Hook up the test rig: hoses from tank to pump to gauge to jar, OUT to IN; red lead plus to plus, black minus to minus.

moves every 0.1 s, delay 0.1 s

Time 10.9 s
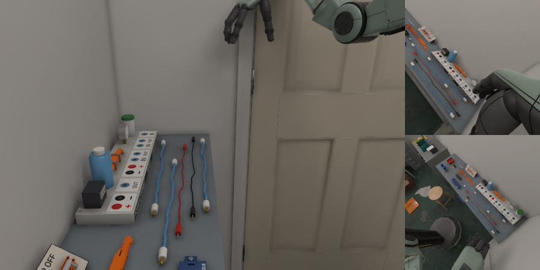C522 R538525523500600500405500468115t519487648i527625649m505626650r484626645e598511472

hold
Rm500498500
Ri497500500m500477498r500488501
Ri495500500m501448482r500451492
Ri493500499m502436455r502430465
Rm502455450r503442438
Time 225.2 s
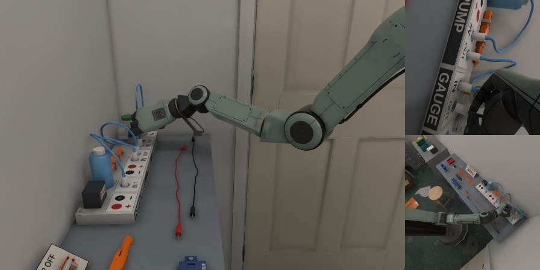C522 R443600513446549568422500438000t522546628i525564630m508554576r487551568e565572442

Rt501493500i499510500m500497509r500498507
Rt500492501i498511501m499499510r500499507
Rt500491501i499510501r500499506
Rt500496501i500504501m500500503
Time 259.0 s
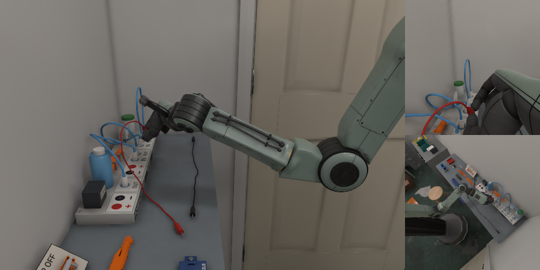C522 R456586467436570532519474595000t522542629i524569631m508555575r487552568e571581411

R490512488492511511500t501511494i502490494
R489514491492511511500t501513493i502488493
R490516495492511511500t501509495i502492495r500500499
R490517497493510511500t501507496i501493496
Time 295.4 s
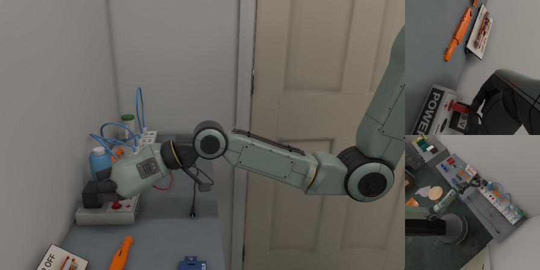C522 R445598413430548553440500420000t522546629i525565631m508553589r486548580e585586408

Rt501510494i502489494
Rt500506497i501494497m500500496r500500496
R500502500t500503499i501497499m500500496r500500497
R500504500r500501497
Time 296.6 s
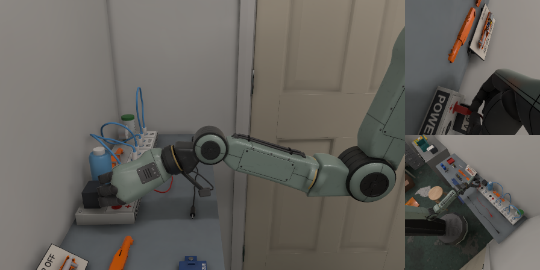C522 R445601413429548553440500420000t518547628i526563631m508552584r486549574e585586408

hold
hold
R500506502t506508497i502491495m500500499
R500500502
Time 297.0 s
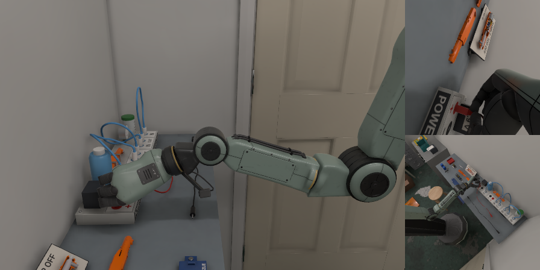C522 R445601413430548552440500420000t518548627i525563631m509552583r486549574e585586408

R499498502t506509496i502490494r500501499
R500498501
Rt503505497i500495496m500500501r500500501
Rt503496500i499505499m499500504r500499504
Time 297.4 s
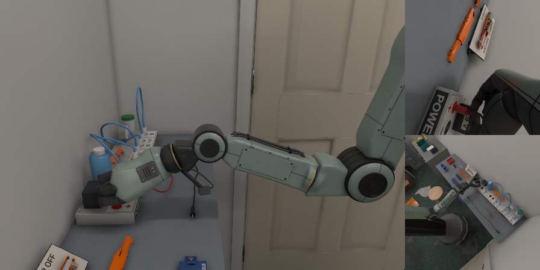C522 R445600413430548553440500420000t520548627i525562630m509552583r486550573e585586408

Rt502491501i498512500m499500503r500499506
Rt502490502i498512501m500500503r500499505
Rt501492501i499509501m500500503
Rt500497501i499503501
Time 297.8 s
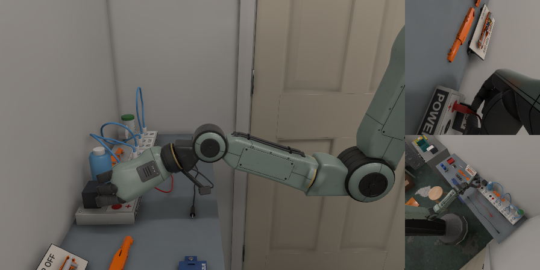C522 R445600413430548553440500420006t522538629i524575630m508552587r486548580e585586408

Rm500500503
Ri500499500
R503499498t500498500i500501500
R509496494
R516493490t500497500
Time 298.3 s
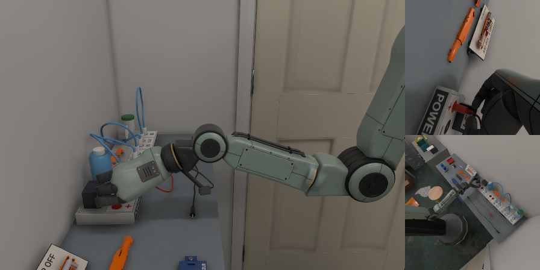C522 R446600412430548553440500420008t522537629i523576631m508552590r486548580e587586408

R523490486
R528486486t500500499
R530485490499501500500t500501500
R527487499498504500500
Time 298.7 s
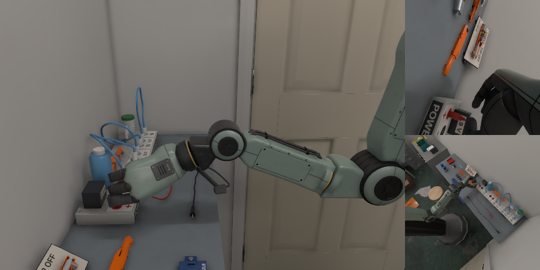C522 R457594407430548553440500420010t522535629i523577631m508552590r486548580e596588407

R521492510498508500500
R514499521496512499500
R509505530495515499500
R505507535494517499500
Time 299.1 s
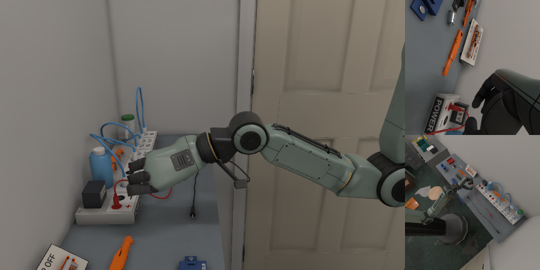C522 R466592413438552559430496429009t522536629i523577631m508552590r486548580e602588407

R504508535494517499500
R503508535495518500500
R503508535495518500500
R503508535494517499500
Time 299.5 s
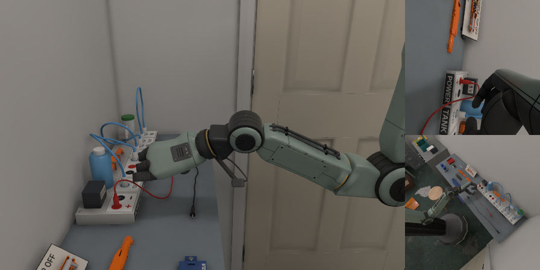C522 R468596429455558568414491450009t522536629i523577631m508552590r486548580e600588408

R503508536494517499500
R503508536495517499500
R503507536495517499500
R503508536495517500500
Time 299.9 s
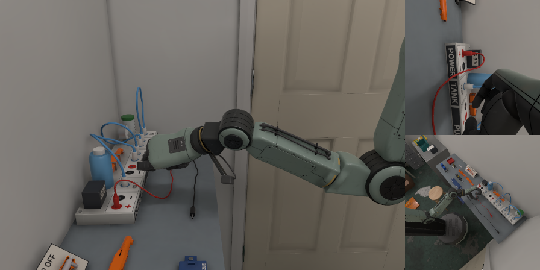C522 R470600445474565572404489475009t522536629i523577631m508552590r486548580e595588409

R503508536495517500500
R503508536494517499500
R503508536494517499500
R503508536494517499500
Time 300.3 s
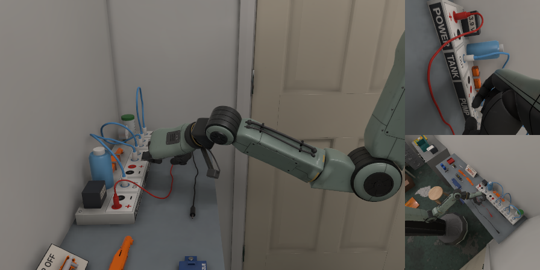C522 R473603461493571570401488502009t522536629i523577631m508552590r486548580e588586411

R503507536495517499500
R503507537495516500500
R503508537494516500500
R503507533495515499500
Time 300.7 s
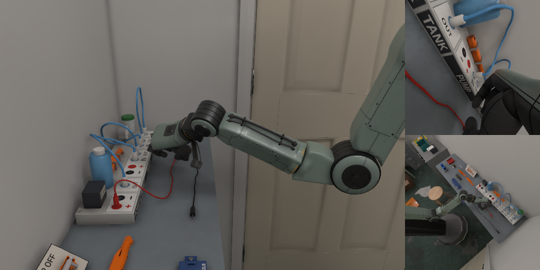C522 R475607477511577562405490528009t522536629i523577631m508552590r486548580e579584416

R502505527496513499500
R501503518498508500500
R501501507499503500500
hold
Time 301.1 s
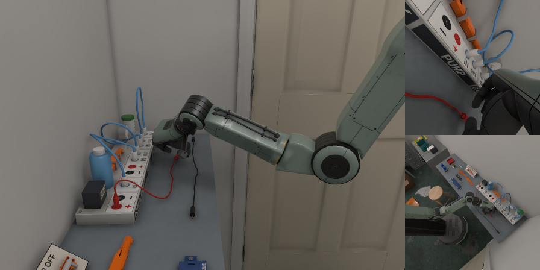C522 R476610488521581555410493544009t522536629i523577631m508552590r486548580e573581419

hold
hold
hold
R500504504500493500500
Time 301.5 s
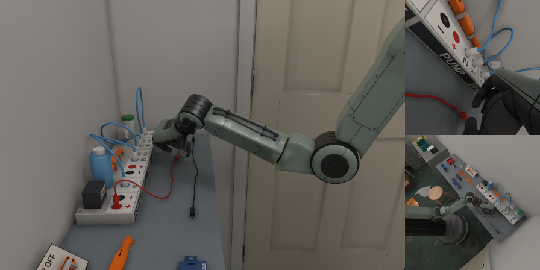C522 R477610487521581555410493544009t522536629i523577631m508552590r486548580e573581419

R501507509500486500500
R502507511500483501500
R501506510500484501500
R501510506500490500500
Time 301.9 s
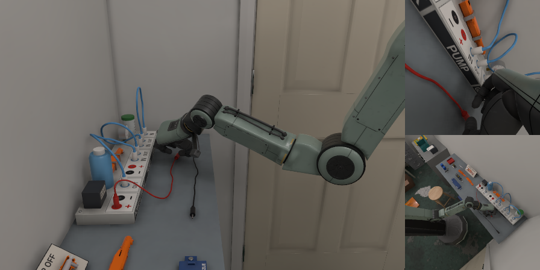C522 R477613492508581558403493522009t522536629i523577631m508552590r486548580e579583421

R500512502
R500512500
R500508500
hold
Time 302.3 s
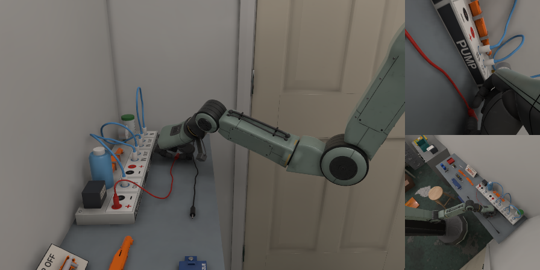C522 R476616492506581559402493519009t521536628i523577631m508552590r486548580e580584421

R500506500500500500500
Rt501502501i500496500
Rt501504501i500495500
Ri501495500
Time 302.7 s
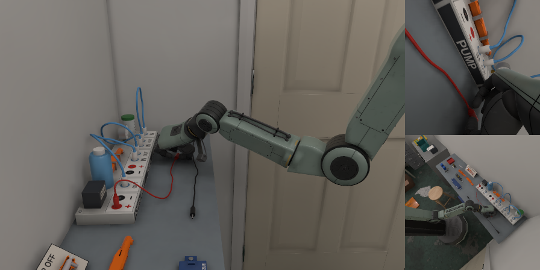C522 R476616492505580559402492519007t521537628i523575631m508552590r486548580e581584421

Ri501494499
hold
Ri501495500
Rt501502500i500495500
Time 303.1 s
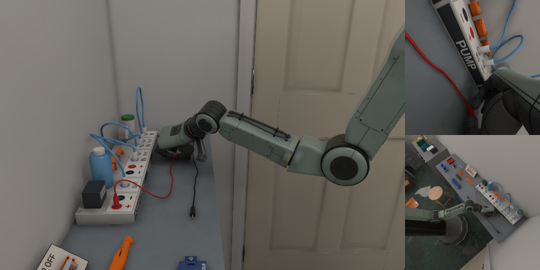C522 R476616492505580559402492519003t521540629i524571631m508552590r486548580e580584421

Rt501503500
Rt501504500i500495500
Rt501499500i501495500
Rt501502498i501496498m500500499r500500499
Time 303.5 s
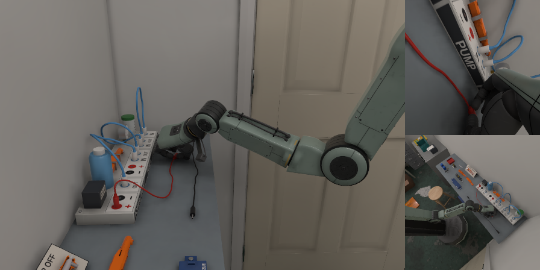C522 R476616492505580559402492519000t521542629i524570631m508552590r486548580e580584421

Rt502509495i502490494m500500497r500500497
Rt502516492i503485491m500499496r500500496
Rt503516492i503485492m500500496r500500496
Rt503517492i503484492m500500496r500500497
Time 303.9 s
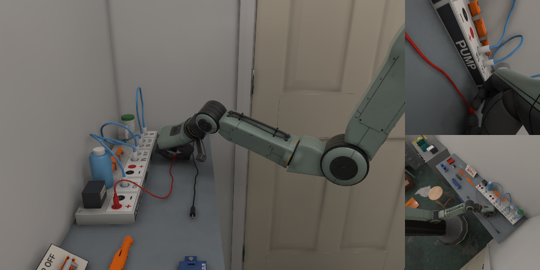C522 R476616492505580559402492519000t521542628i524569630m508552586r486548576e580584421

Rm500500496r500500497
Rm500500496r500501497
Ri501484491m500500496r500501497
Rm500500496r500501497
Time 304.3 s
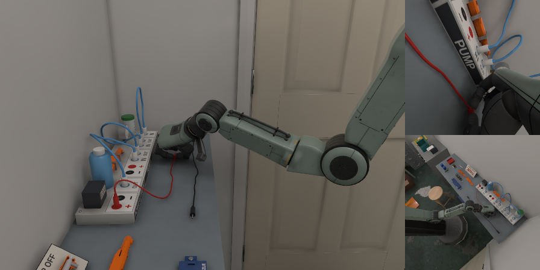C522 R476616492505581559402492519000t522543628i526569630m508552581r486549572e580584421

R501505499
R500501502t503515492i503485492m500501497r500501497
R499500502t502508496i502492496m500500499r500500499
Rt500500499i500499500m500500502r500500501
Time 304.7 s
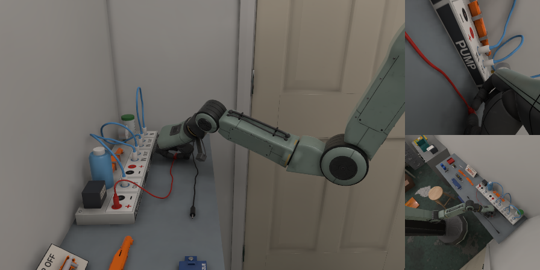C522 R476616493506581559402493519000t521543629i524569631m508552577r486550569e580584421

Rt500499500i500501500
R500500500
Rt500499500i500502500
Rt500498500i500502500
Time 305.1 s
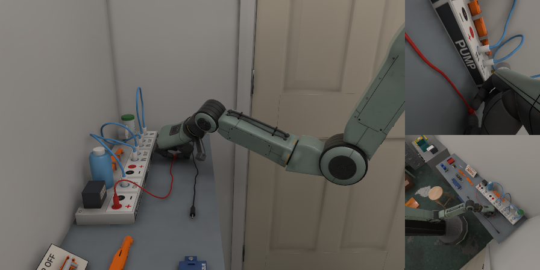C522 R476616493506581559402493519001t521541629i524571631m508552580r486550570e580584421

Rt500496500i499504500
hold
Rm500500504r500499504
Rt501500500m500500506r500499506
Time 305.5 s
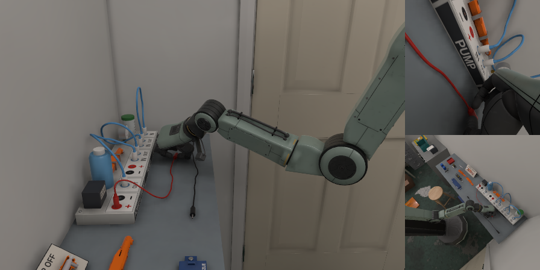C522 R476616493506581559402493519006t521538629i524574631m508552581r486549571e580584421

R499500500500500499500m500500507r500499507
R498501499499500496500m500500505
R497502499499500495500r500500503
R498505499
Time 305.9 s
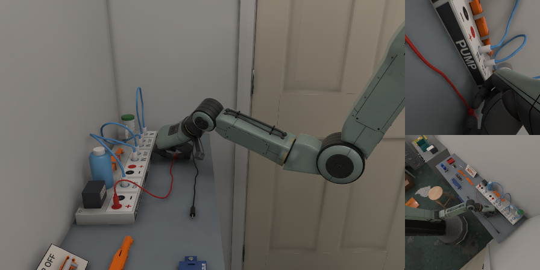C522 R475616493510581558402497519006t522538628i524574630m508552588r487549578e577583422

R500506499m500501501
hold
Rt500502501i500497501m500500501r500500501
Rt500504501i500496501
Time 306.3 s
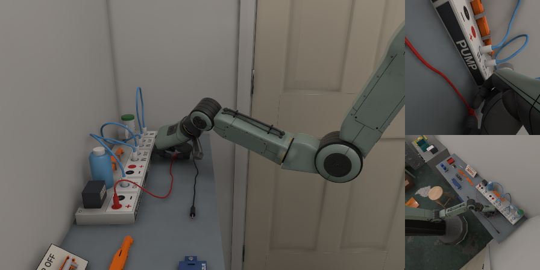C522 R475616493509581558402497520005t522539628i524574630m508552589r486549579e577582422

hold
Rt501504500i501495500
Rt501503500i501495500
Rt501503500i501495500
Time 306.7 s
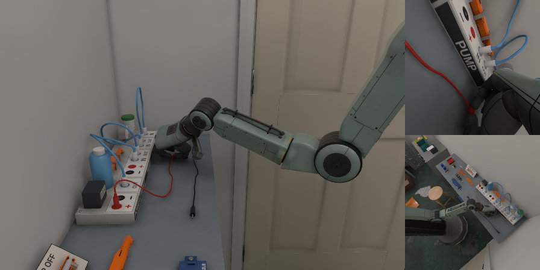C522 R475616492509581558402497519000t522543629i524571631m508552589r486549580e577582422

Rt501501499i501497499r500500499
Rt501506496i501492496m500500497r500500497
Rt502512493i502488493m500500496r500500496
Rt502513492i502487493m500500496
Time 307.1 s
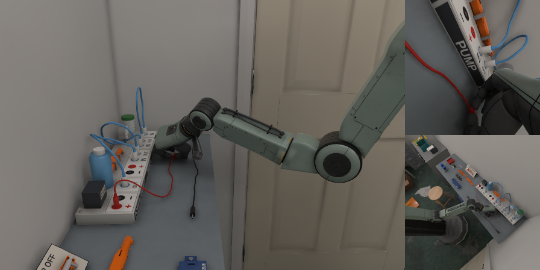C522 R475616493509581558402497520000t522543629i524570630m508552587r486549577e577582422

Rt502514492i503486493m500500496r500500497
Rt502514493m500500496r500500497
Rm500500496r500500497
Rm500500496r500501497
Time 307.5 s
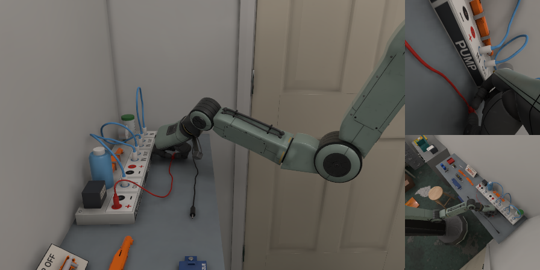C522 R475616493509581558402497520000t522544628i525571630m508552582r487549573e577582422

Rm500500496r500501497
R502504499t502512493i501487493m500500497r500501497
R502500499t502511494i501488494m500501497r500501497
R501496499r500501497
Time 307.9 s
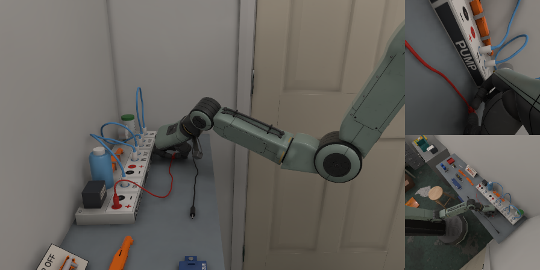C522 R475616492510581558402498520000t522544629i524570630m508553577r486550570e577583422

R500492500t502510495i502490496m500502498r500501498
R500488500t502506497i501494498r500501498
R500486500t501504498i500495498
R497484494500499502500
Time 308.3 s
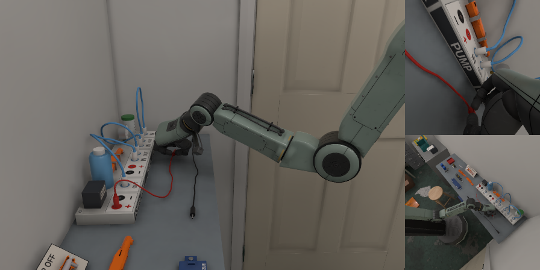C522 R475611492510581558402498519000t522544629i524570631m508554575r486551567e576582422

R493481483500496507500i501496498
R490482475500494510500t501505497i501496498
R489485471500494511500t501505498i501495498r500500501
R486489469501494512500t501505498i501495498
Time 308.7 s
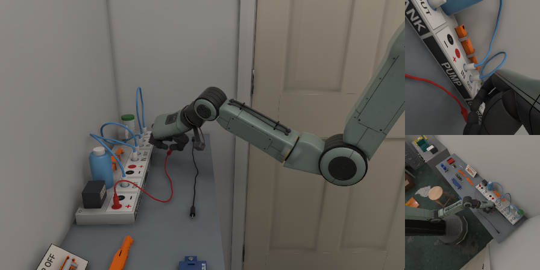C522 R470603482495581559402485512000t523548626i525565629m508555575r486552567e580584419

R484494469501494512500t500505498i501496498
R481498470500494511500t499497502i499502502m500498514r500497512
R481501471500494510500t499500502i500498502r500497512
R482505474500495508500t500502502
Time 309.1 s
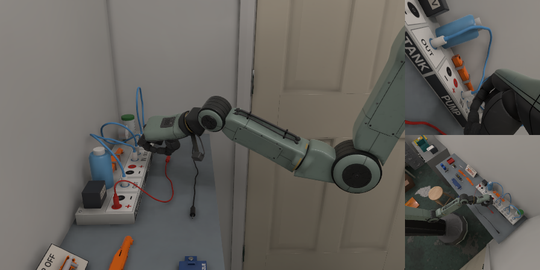C522 R461602469476578558405468503000t523547628i525565630m508552586r487548577e585586415

R487508482500497506500t500503499i500497499m499500502r500500502
R494505492500498503500t501506497i501495497m500500496r500500496
Rt500502499i500498499r500500496
Rm500500496r500500496
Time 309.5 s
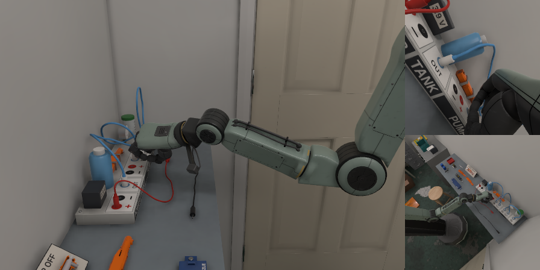C522 R458604464470576557407464500000t523549628i525564630m508552585r486549576e585586414

R501499500m500500497r500500497
R507497500498501498500t500499499i500501499m500500499r500500499
R515495503495502497500t500492500i499508500m500500503r500500503
R518498515491503495500t500489501i499512500m500501504r500500506
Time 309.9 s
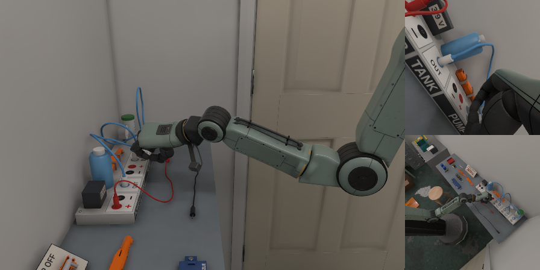C522 R461602464473579555406466503000t522546628i525566630m508552584r487548575e587586414

R516504529488504492500t500490500m500501504
R513510540486504491500t500494500m500500503
R510514544486504491500m500499503
R508512538488504492500
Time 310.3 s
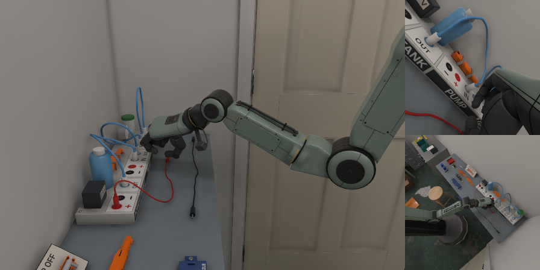C522 R468607479486591539403479514009t522536628i524576631m508552589r486549579e581584421

R507509530491503494500
R505504517495502497500
hold
hold
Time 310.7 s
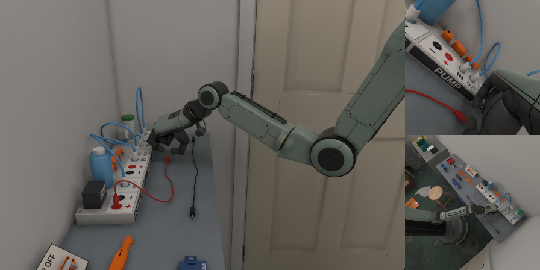C522 R470610487492595531403486518009t522536628i524576631m508552590r486549579e577581427

hold
R499508499500497499500
R498515498500494499500
R498515498
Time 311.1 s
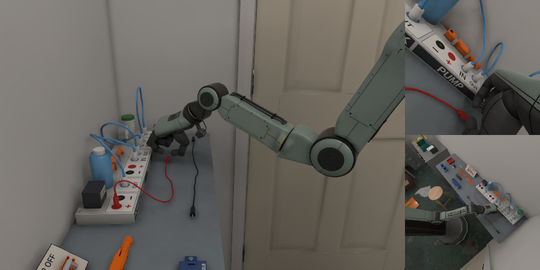C522 R470613487492595531402487514009t522536628i524576631m508552590r486549579e577582427

R500513499
R500509500
R501507500i499501500
R501506500500499498500
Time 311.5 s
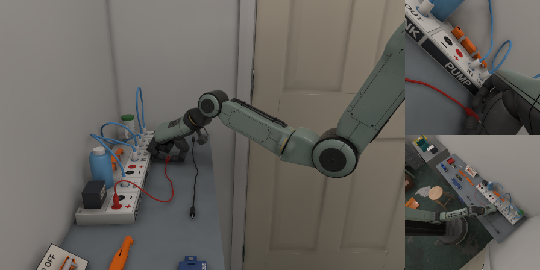C522 R470616486491595531402486513008t522536628i524575630m508552590r486549579e578582426

R502505500500499496500i500502500
R503505500500500495500
R504505499500501495500
R503505499499500496500t500498502
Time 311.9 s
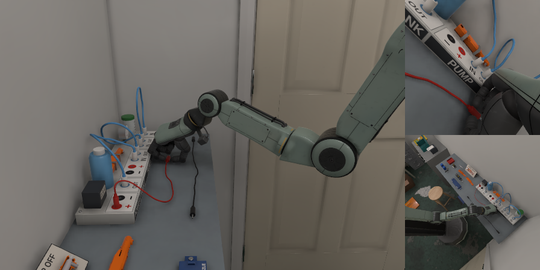C522 R471617486495595531401491513007t522538627i524577630m508552590r486549579e577582427

Rt500497502
Rt500496503
Rt500498502i500499501
Rt500502501i500496500
Ri500495500
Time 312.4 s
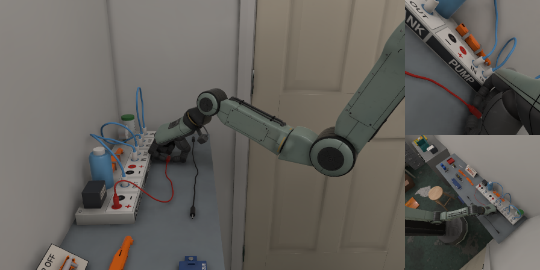C522 R472617486496595530401492512007t522538628i523577631m508552590r486549579e576581427

Ri501495500
Rt501502501i501495501
Ri501496501
Rt500502500i500495500
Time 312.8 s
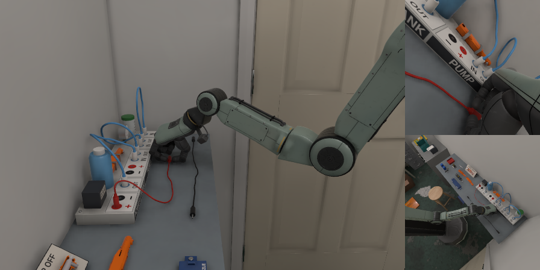C522 R472617486496595530401492512002t522540628i524571631m508552590r486549579e576581427

Rt500503500i500495500
Rt501499500i500499500
Rt501503498i501497498m500500498r500500499
Rt501506497i501493497m500499496r500500496
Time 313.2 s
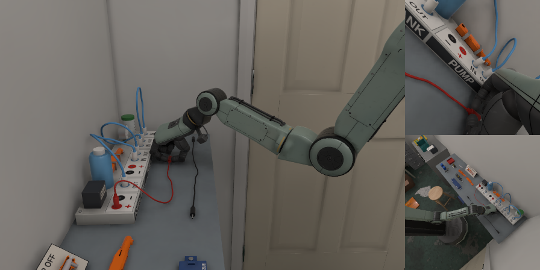C522 R471617486496595530401492512001t522541628i524570630m508552590r486549579e576581427

Rt501509496i501491496
Rm500500496r500500496
Ri502491496m500500496r500500497
Rt501508497m500500496r500500497
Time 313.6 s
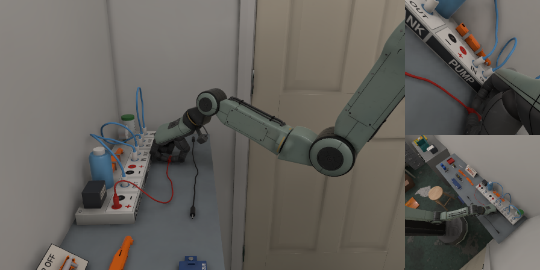C522 R471617486496595530401492512000t522543627i524569630m508552585r486549575e576581427

Rm500500496r500501497
Rm500500496r500501497
hold
R501501499i501490496m500501497r500501497
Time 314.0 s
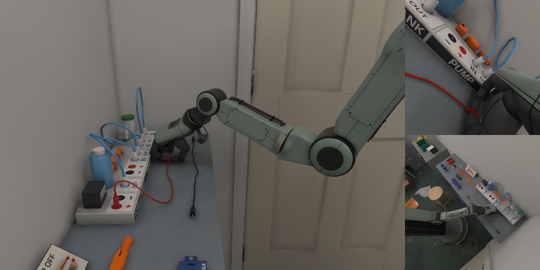C522 R471617486496595530401492512000t523543627i525569630m508552580r486550571e576581427

R501498499
R501494500
R500491500i502492496m500501498r500502498
R500487500501500500500t500504498i501495497
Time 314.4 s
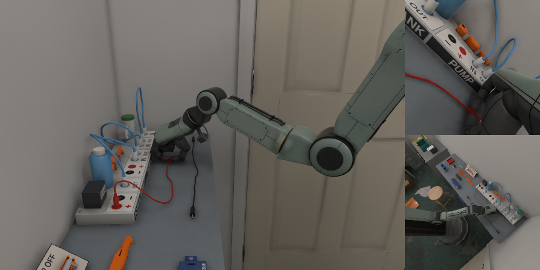C522 R472615486497595530401493512000t523543628i524569631m508553577r486551568e576581427

R499484497502500501500t500503499
R495481488505500505500
R492480477510500508500i501496498m500501500
R488483470513499510500t500504498i501495497
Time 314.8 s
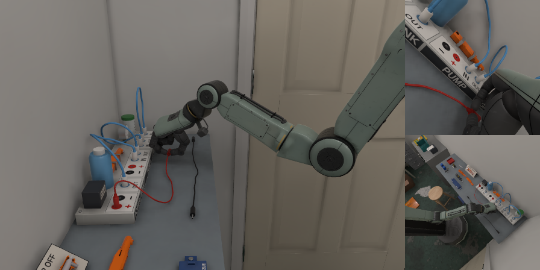C522 R470608483492593535402487512000t522542628i524568631m508554576r486552567e578583423

R485488467513499511500t500505498i501494497
R482494467512499511500t500506497i501493496
R480500469511499510500t501507497i502492496
R483506475509499508500t501508496i502491495
